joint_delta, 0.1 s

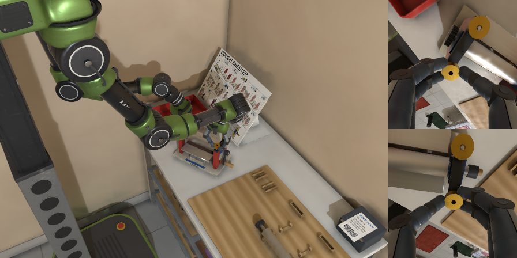R joints 2 20 68 32 -113 55, 543 -182 158, 0 0 -100, 63 -78 0, 16, tips 0 -17 144, 12 15 146, -12 16 146. L joints -31 1 93 7 -55 170, 472 -23 162, 0 0 -100, 78 -63 0, 17, tips 0 17 145, 12 -15 146, -12 -18 146. Torso joints 830. Base. Camera -94 -996 1223, 39 61 -69, 84 -55 0

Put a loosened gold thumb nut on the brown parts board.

R507486528526523567485t500513495i500491497m500490496 L495494536505469493485t500488496i500508497m500512495 B500500500
